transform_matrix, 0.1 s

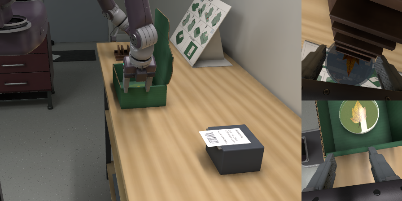R 428 -116 85, -1 45 -89, 100 1 0, 61. L 560 433 56, 71 -12 -69, 0 99 -17, 91. Base. Camera 245 -1215 571, 19 88 -43, 98 -19 3
right matrix: -0.012 1.000 -0.006 0.428 0.894 0.014 0.449 -0.116 0.449 0.000 -0.894 0.085; gripper: 0.061
left matrix: -0.699 0.000 0.715 0.560 -0.119 0.986 -0.116 0.433 -0.705 -0.167 -0.689 0.056; gripper: 0.091
base: 0.000 0.000 0.000

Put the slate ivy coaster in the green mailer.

right matrix: -0.012 1.000 -0.007 0.428 0.894 0.014 0.448 -0.116 0.448 -0.001 -0.894 0.084
left matrix: -0.700 0.000 0.714 0.561 -0.120 0.986 -0.117 0.433 -0.704 -0.167 -0.690 0.056; gripper: 0.081
